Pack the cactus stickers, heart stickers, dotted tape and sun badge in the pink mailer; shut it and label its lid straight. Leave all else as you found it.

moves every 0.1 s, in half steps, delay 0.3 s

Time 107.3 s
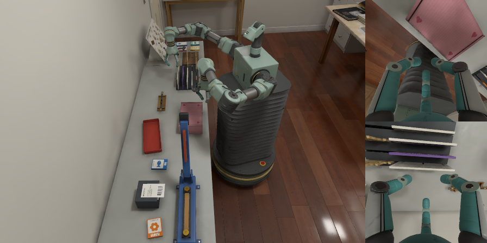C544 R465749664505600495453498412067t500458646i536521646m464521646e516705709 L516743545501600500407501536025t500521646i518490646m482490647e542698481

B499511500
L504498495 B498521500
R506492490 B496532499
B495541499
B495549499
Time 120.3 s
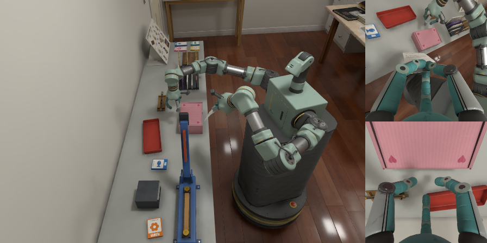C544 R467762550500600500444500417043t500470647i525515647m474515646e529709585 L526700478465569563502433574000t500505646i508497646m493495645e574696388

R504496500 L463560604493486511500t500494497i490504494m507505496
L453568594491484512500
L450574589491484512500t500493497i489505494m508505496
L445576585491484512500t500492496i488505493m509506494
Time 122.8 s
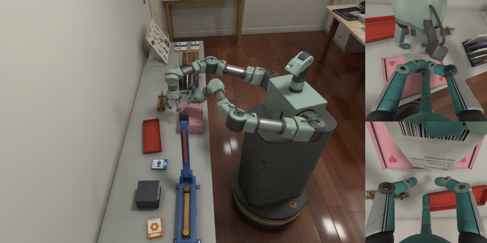C544 R467762550500600500444500417043t500470647i525515647m474515646e529709585 L492747548437567539490444582000t500505646i508497646m493495645e548708457

L514522504522484499500
L515530505527480498500
L513528502522484499500
L513526502513490499500e498524497
L515526498e499510498
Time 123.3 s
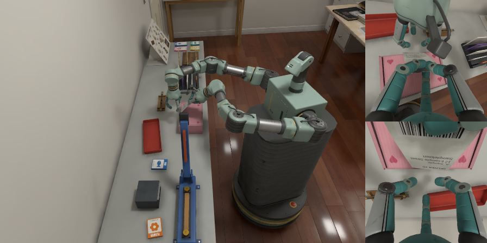C544 R467762551500600500444500417043t500470647i525515647m474515646e529709585 L493749549436566540486439578000t500505646i508497646m493495645e548711457

L521524497
R506500499 L526524497
R521508500 L529526497
R536518498 L529526497
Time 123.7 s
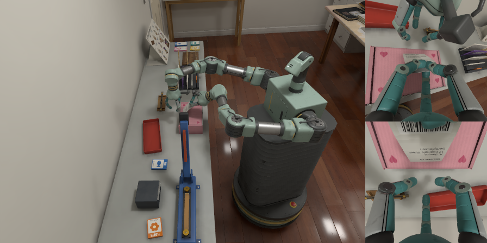C544 R467762551500600500444500417043t500470647i525515647m474515646e529709585 L495755549433562541480432570000t500505646i508497646m493495645e547715456

R547526498 L526530497
R547528498 L521532497
R538528499500498500500 L517532497
R526526497 L515530498
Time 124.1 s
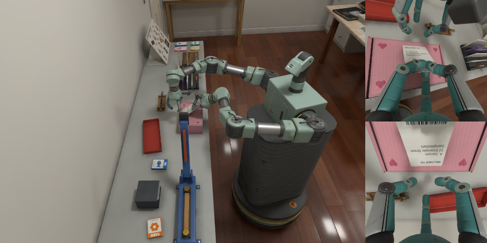C544 R469763551500600500444500417043t500470647i525515647m474515646e530710588 L499759549433562541480432570000t500505646i508497646m493495645e547717455

R514524496 L512520497
R508522498 Lt500496498i493503496m505503497
Lt500499499i497501499m502501499
Ri501501500 L503494498t500501500i501500500m499500500
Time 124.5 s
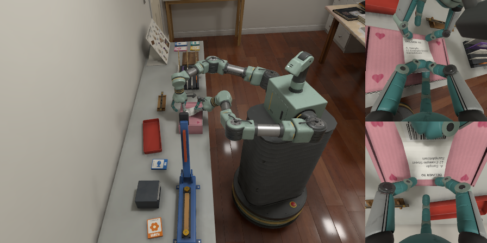C544 R477769551500600500445500417043t500470647i525515647m474515646e532714594 L502766549433562541480432570000t500505646i508497646m493495645e547721455

R503506501 L502492499t500502500i502499500m498499500
L502490499t500500499i500500499m499500500
L502490499t500501500i500499500m499500500
Ri502500501 L503490498t500508500i504496500m494497500
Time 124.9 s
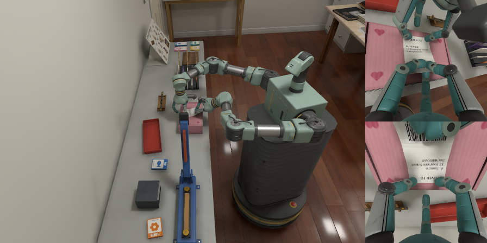C544 R477771550500600500445500417043t500470646i525515646m474515646e532715595 L503767549433562541480432570001t500506646i509497647m492494646e547722455

L512492497t500512501i507494500m488494500
Rt500499501 L524494498t500511501m487494500
L542494497m489497499
R503504501 L555492496i502498500m491499499
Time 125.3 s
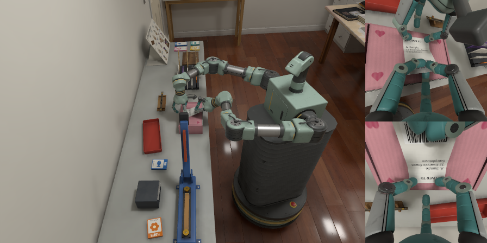C544 R477771550500600500445500417043t500470646i525515646m474515646e532715595 L503766549433562541480432570006t500509646i511496647m490492646e547721455

R504494500i500502501 L564486479499500494500
R511484498 L564478459499500487500m498500500
R536474498 L548468426498500476500
R564470495i499500500 L529464402497500467500m502501501
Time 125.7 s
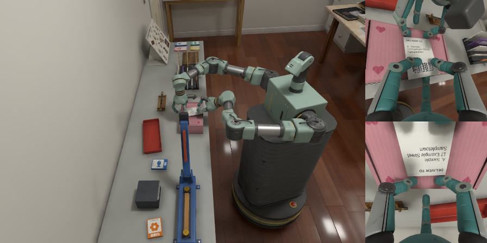C544 R477771550500600500445500417043t500470647i527514646m474515646e532715595 L509766548433562541480432570028t500520647i517491647m477487646e547720455

R586482492 L516462387498500460500m503501501
R588498493i499499499 L511464392499500462500m504502501
R562514496 L506476427498500473500m504502500
R533520497 L503488466499500487500
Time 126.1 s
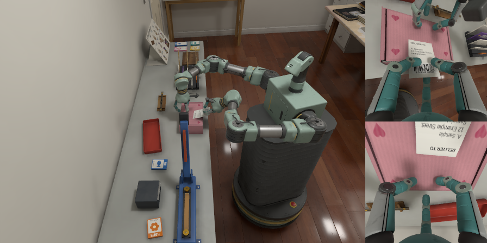C544 R482768550500600500445500417044t500470647i527516647m474515646e534714598 L517762537441570540472436571030t500520647i517490647m475487646e547714444

R511520498e502506503 Lm503501500
R504514500e500502500
R504498500
R511486498t500500499 Lm501500500
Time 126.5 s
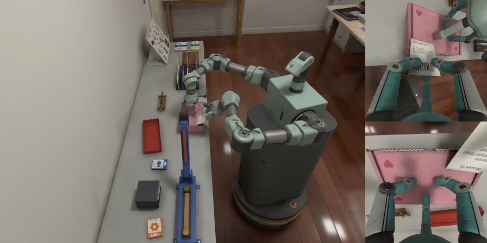C544 R494770549500600500445500417043t500470647i526515646m474515646e538716605 L519757523455580540461442572027t500520647i517490647m479489647e549712429

R524486498
R537490497 Lm500499500
R533504497
R520512498
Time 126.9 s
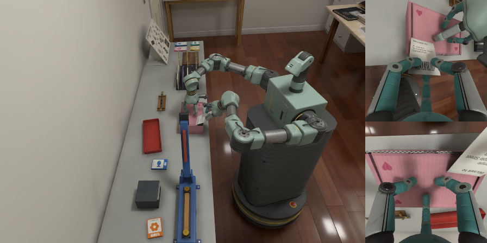C544 R495771549500600500445500417044t500470647i526515646m474515646e538715605 L519757523455580540460443572025t500520647i517490647m481489647e549712429

R508512498
hold
Lm499500499
Rm500501501
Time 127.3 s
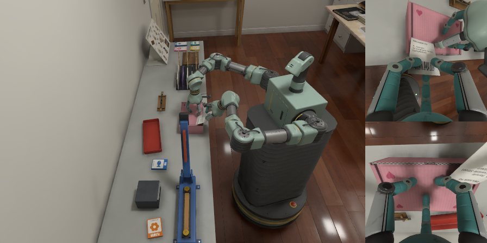C544 R500771549500600500445500417044t500470646i526515646m474515646e539716607 L519757523455580540460443572025t500520647i517490647m481489647e549712429

hold
hold
hold
L502498496
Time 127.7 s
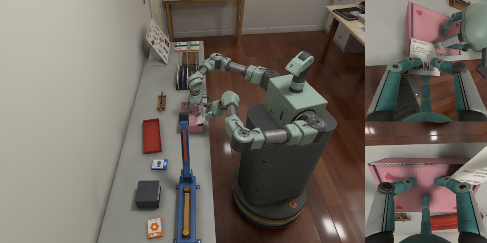C544 R500772549499600500445500417043t500470646i526515646m474514646e539716607 L519757523455580540460443572026t500520647i517490647m480489646e549712429

Lm500500501
Rm500502501
hold
hold
R492478502
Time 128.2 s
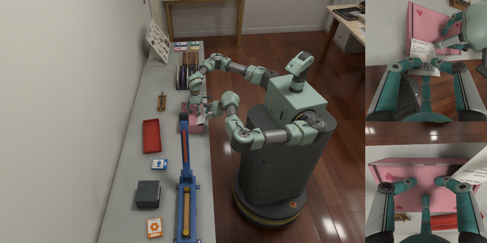C544 R500772549499600500445500417043t500470646i526515646m474514646e539716607 L519758523455580540460443572026t500520647i517490647m480488646e549712429

R476458507 Lt500499500m501501500
R443452510 L501500497t500496499i495503498m505503498
R418464510m500499499 L499504498t500495498i494503497m506504497
R400476511 L500506500t500496498i494503497m506504497
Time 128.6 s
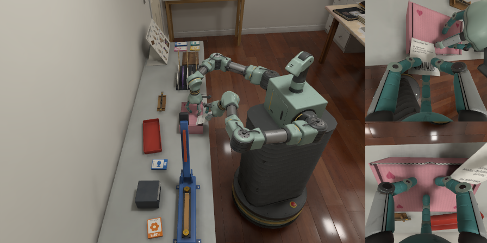C544 R500771549500600500445500417044t500470646i526515646m474516647e539716607 L519758523455580540460443572026t500520647i517490647m480488647e549712429

R396480512 L500508500i497502499m504502499
R396480512 L501506502t500498499i497502499m503501499
R402480510 L500506500
R435486508 Lt500498500
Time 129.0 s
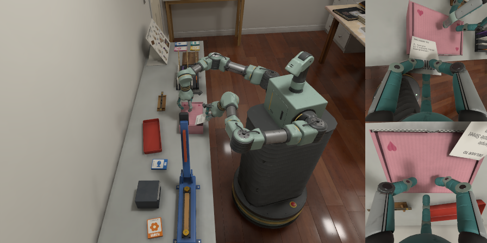C544 R484764552501600500445500417044t500470646i526515646m474515646e536711601 L519759522455580540460443572014t500515645i512493644m486492644e549712429

R470492504 Lm501501500
Lm501501500
Li500500501
Lt500499500i499500500m501501500
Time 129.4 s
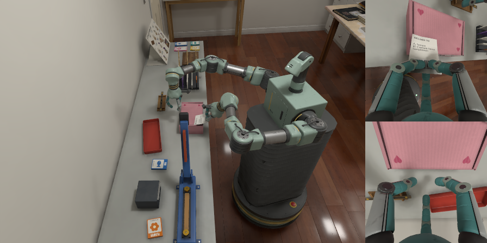C544 R468762553501600500445500417044t500470646i526515646m474515646e530709588 L518760523455580540460443572010t500513644i510495643m488493644e549714429

Li498501500m502501500
Lt500498500
hold
Lt500498500i498501500m502501500
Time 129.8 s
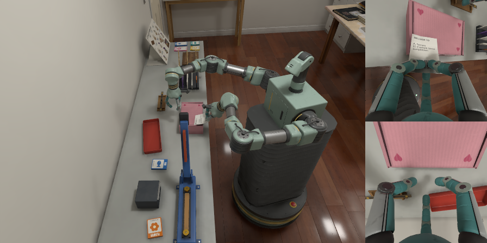C544 R468762554500600500445500417044t500470646i526515646m474515646e530708587 L518760523455580540460443572008t500512645i510495644m489494644e549714429

hold
Li498501499m502501499
Lt500498500i498501499m502501499
Lt500499500i499500500
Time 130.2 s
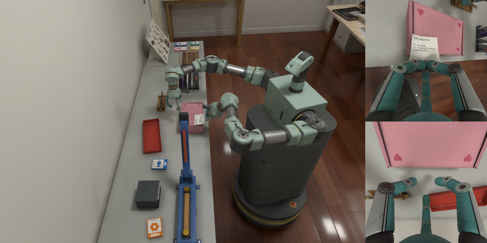C544 R467762554500600500445500417044t500470646i526515646m474515646e530708587 L518760523455580540460443572004t500510644i508496644m490494644e549714429

Lt500501501i501499501m499499501
hold
hold
Lt500499500i500500501m501500500
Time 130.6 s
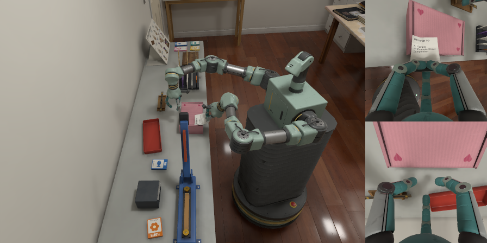C544 R467762554500600500445500417044t500470646i526515646m474515646e530708587 L518760523455580540460443572003t500509645i507496644m491495644e549714429

R503496498 Li499500500
R504496495 Li498501500m501501500
Lt500498499i497502499m502502499
Lt500499500i499501500m501501500
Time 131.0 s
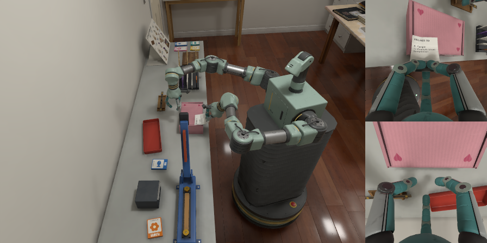C544 R467762554500600500445500417044t500470646i526515646m474515646e530708587 L518760523455580540460443572004t500510645i508495645m490494645e549714429

hold
hold
L501492502492500507500
L500486504484498512500i498501499
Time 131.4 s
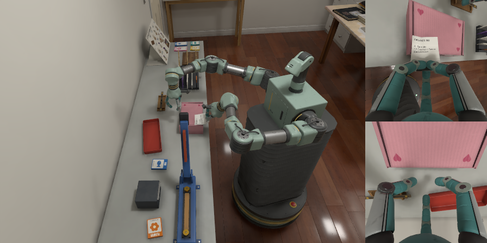C544 R468762553500600500445500417044t500470646i526515646m474515646e529708587 L518760523455580540460443572002t500509645i507496645m491495645e549714429

L500480507478496515500
L500480507478496515500
L499480505479496516500m502501499
L499482505479496516500
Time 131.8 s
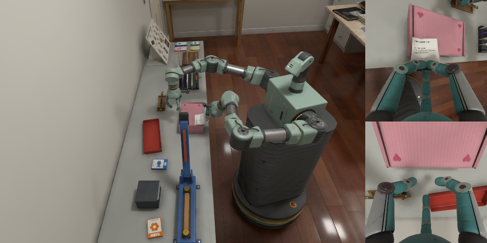C544 R468762553500600500445500417044t500470646i526515646m474515646e529708587 L518759523452580535462445575002t500509646i507496645m491495645e549711432

L499482505479496516500
L499482505478496515500t500498499
L499482505477498516500
L499480505478498517500
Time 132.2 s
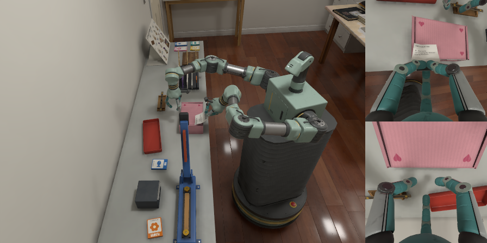C544 R468762553500600500445500417044t500470646i526515646m474515646e529708587 L517756524443579523466452581002t500509646i507496645m491495645e549701440

L499480505479496516500
L499482505481496515500
L500488504485498511500
hold
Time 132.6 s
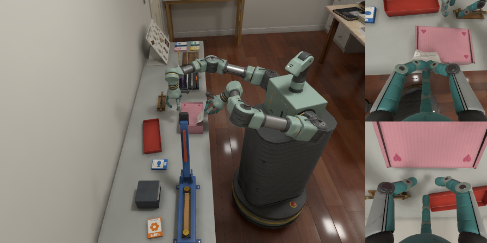C544 R468762553500600500445500417044t500470646i526515646m474515646e529708587 L516753525435575511469460586002t500509645i507496645m491495645e551693450

hold
hold
B500499500
B500492500
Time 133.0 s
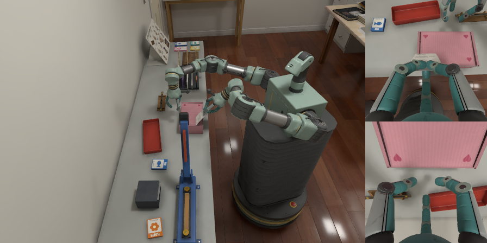C544 R468762553500600500445500417044t500470646i526515646m474515646e529708587 L515751526430572504470466589002t500509645i507496645m491495645e553688456

R503496501 B500478500
B499464501
L500500512 B499456501
B499455501
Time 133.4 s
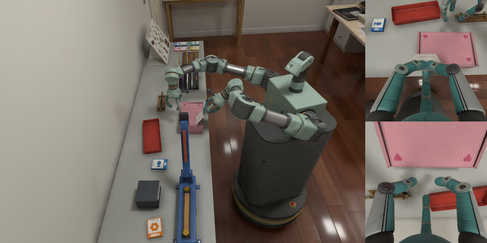C544 R467761554500600501445500417044t500470646i526515646m474515646e529708588 L515751527430572504470465589002t500509645i507496645m491495645e553688458

B499460501
B499471501
B500487500
hold
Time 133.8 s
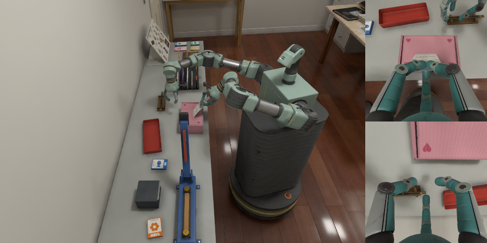C544 R463762574500600499445500417044t500470646i526515646m474515646e526708605 L511751547431572504470466589002t500509645i507496645m491495645e550688474

hold
hold
hold
hold
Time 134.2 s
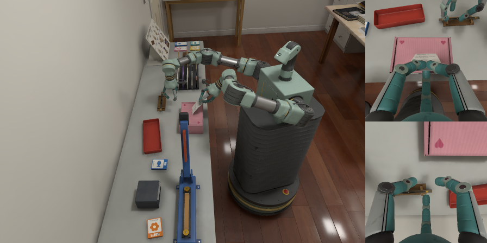C544 R462762577500600500445500416044t500470646i526515646m474515646e524708611 L510751550430572504469465589002t500509645i507496645m491495645e548688480

hold
hold
hold
hold
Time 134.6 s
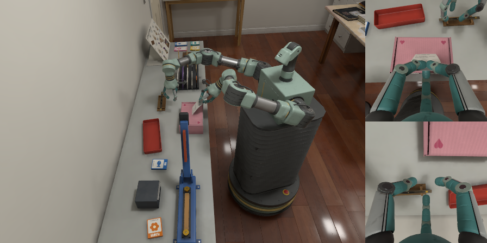C544 R462762578500600500445500416044t500470646i526515646m474515646e524708612 L510751551430572504469466589002t500509645i507496645m491495645e548688481

hold
hold
R516488463 L471486503501502502500
R529476426 L440474500501504502500
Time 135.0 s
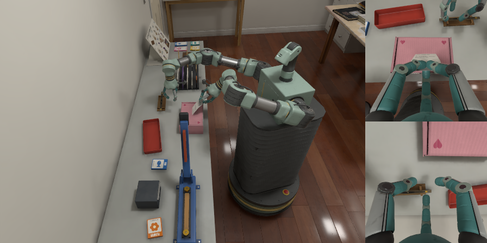C544 R462762577500600500445500416044t500470646i526515646m474515646e524708612 L510751550430572504469465589002t500509645i507496645m491495645e548688481

R528470393 L419472487
R519474390 L419482473502498499500
R519498392 L445490476
R523520404
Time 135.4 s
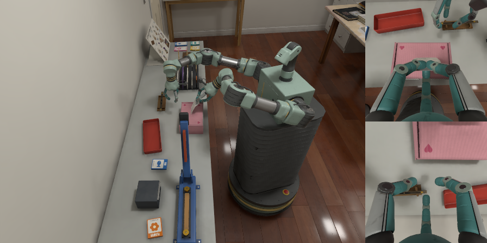C544 R465760570500600500445500416044t500470646i526515646m474515646e523708610 L503749551430571505471465589002t500509645i507496645m491495645e548688480

R520526438
R511512471 L504496500
hold
hold
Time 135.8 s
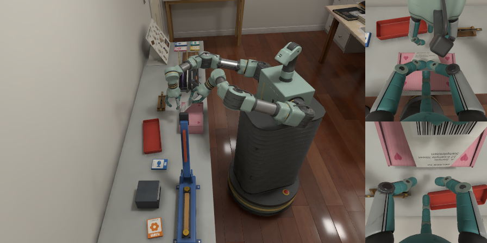C544 R468760551500600500445500416044t500470646i526515646m474515646e520707599 L494747547431572505469465588002t500509645i507496645m491495645e547691477

R503498498
L502500499
L502514503
L503526510502498499500
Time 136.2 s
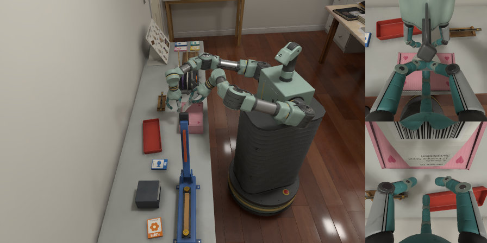C544 R468761549500600500445500416044t500470646i526515646m474515646e520708597 L494747548430572505470465589002t500509645i507496645m491495645e547690477

L507532508
L509526504
L518524499
L526524497
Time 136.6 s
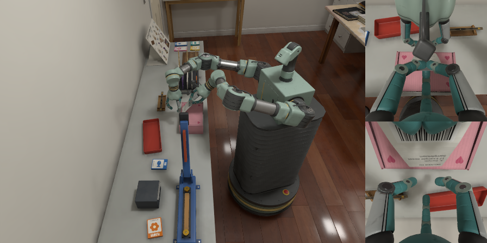C544 R468762549500600500445500416044t500470646i526515646m474515646e520709597 L494750548431572505469465588002t500509645i507496645m491495645e547692478

L530524496m502501499
R506498499 L530524496
R521508500500502500500 L529524497
R538520499 L526526497
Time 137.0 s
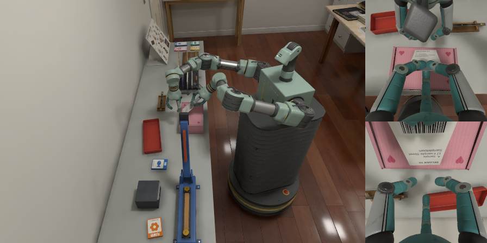C544 R468762549500600500445500416044t500470646i526515646m474515646e520709597 L497756549431572504469464588002t500509645i507496645m491495645e546695479

R550528499 L524530498
R550530499 L521532497
R540528498 L520532498
R529528497 L517530497
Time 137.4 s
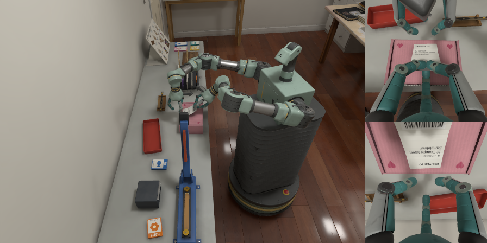C544 R472764549500600500444500417044t500470646i526515646m474515646e520710600 L501761548431572505469464588002t500509645i507496645m491495645e545696479

R517526497500502500500 L512520497
R508522498
R503514498
hold
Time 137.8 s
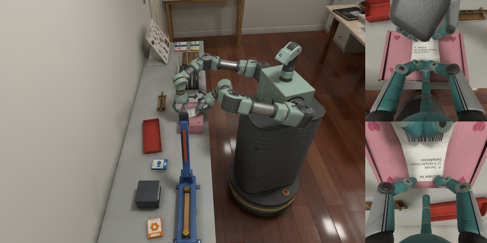C544 R479770549500600500444500417044t500470646i526515646m474515646e521714605 L504767548431572504469464588002t500509645i507496645m491495645e545699480

Rt500502500i497499500m503498500
Rt500505499i493496498m507496498
hold
Ri496497499
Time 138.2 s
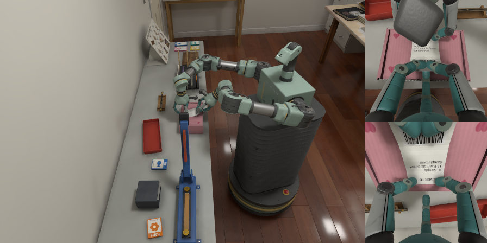C544 R479772549500600500444500417044t500470646i525515646m474515646e521716606 L505767548431572504469464588002t500509645i507496645m491495645e544700480

Rt500498501i505503502m495503502 L501496497t500501500i500500499m501500500
L501494497t500504501i504497501m498498501
Ri506503502 L501492497t500508501i508495501m494497501
Rt500498502i506503502 L502490499i507496502m495497501
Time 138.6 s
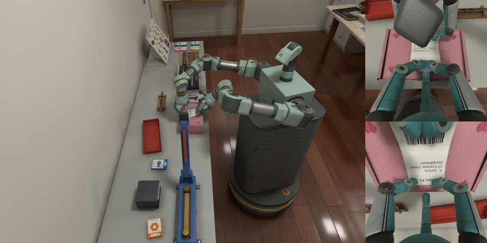C544 R479772549500600500443500418033t500472645i520511644m480512644e521716605 L505768548431572504469464588002t500509645i507496645m491495645e544700480

Ri506503502 L502490499t500508500i507496501m492495501
Ri506504502 L503492498t500505500i505497501m493495501
Rt500498501 L512494497
L524496498m497497500
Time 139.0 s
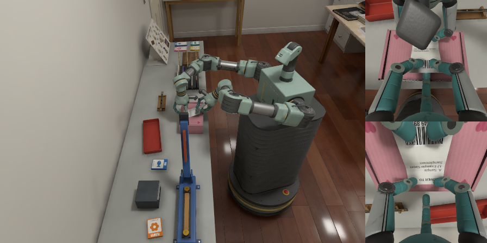C544 R479772549500600500443500418041t500471646i524513646m475515647e521716605 L504767548431572504469464588016t500516646i514492646m486493646e544700480

L542496497
L554496497m499498499
Ri501503501 L554494497m500499499
L544492496
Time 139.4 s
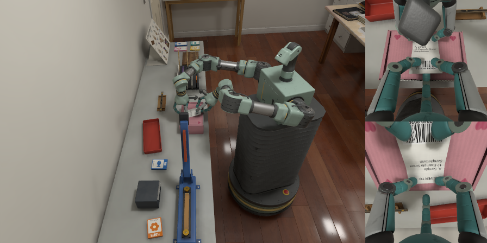C544 R479771549501600500443500418044t500470647i527514646m475515647e521716605 L505766548431572504469464588026t500520646i517490647m480490647e545699480

Ri500502501 L526494497m501500500
hold
Rt500499500i499502501 Lm502501500
hold
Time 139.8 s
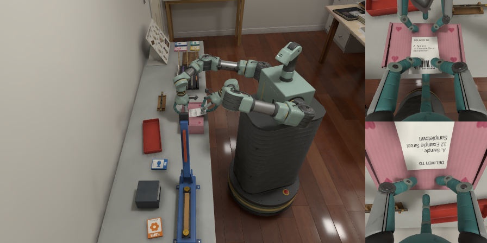C544 R479771549500600500444500417045t500470647i528516647m475515647e521716605 L514765547431572505469464588027t500520646i518490647m480488646e545696481

Ri498501501 Lm502501500
Lm501501500
Lm501501500
R501498502i497502500
